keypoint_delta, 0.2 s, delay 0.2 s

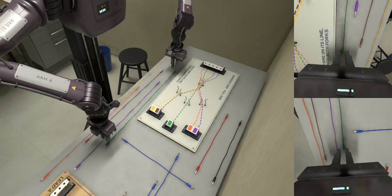R -187 719 436, 0 100 0, 81 0 -58, 15. L 156 719 916, 0 100 0, -81 0 58, 15. Base. Camera 772, -1 74 68, 100 1 0

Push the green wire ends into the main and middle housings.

R501514499 L503514503 B500500500
